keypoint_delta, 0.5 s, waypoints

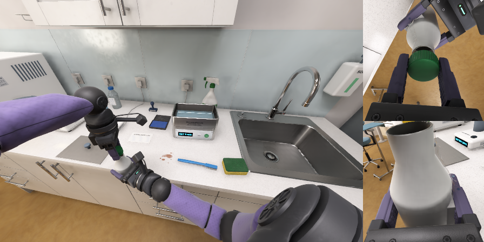R -219 399 256, -88 0 47, 47 1 88, 53. L -206 309 249, 0 100 0, 28 0 -96, 34. Camera 500, 0 60 80, 100 0 0

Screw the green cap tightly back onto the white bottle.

R500500499502499506496499495 L500517500497499507501499492
